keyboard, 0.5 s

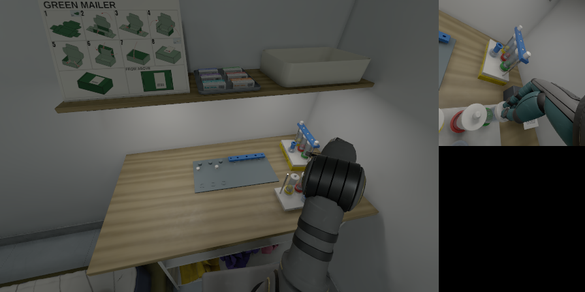R 437 563 504, -4 100 -7, 56 8 83, 2, tips 13 29 105, 18 44 106, 4 44 104. Base. Camera 711, 0 64 77, 100 0 0

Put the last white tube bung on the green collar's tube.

> a1 f10 s1 x2 thumb -2 0 0
